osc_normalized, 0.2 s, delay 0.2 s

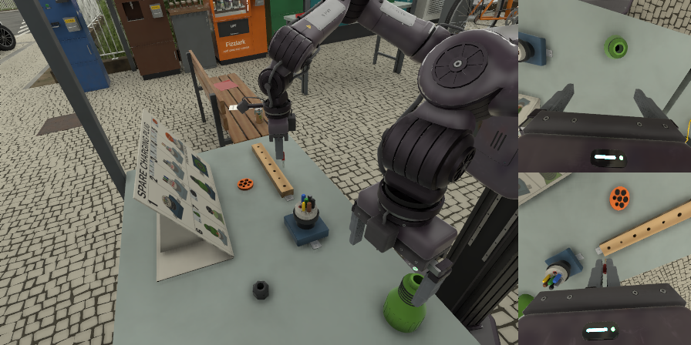R 533 -183 157, 0 -1 -100, -16 -99 1, 7. L 444 220 204, 0 0 -100, -36 93 0, 110. Base. Camera 633 435 583, -5 -79 -62, -99 13 -9

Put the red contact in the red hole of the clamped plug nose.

[-0.026, 0.283, 0.059, 0.000, 0.000, 0.000, 1.00, 0.000, 0.002, 0.000, 0.000, 0.000, 0.000, -1.00, 0.000, 0.000, 0.000]
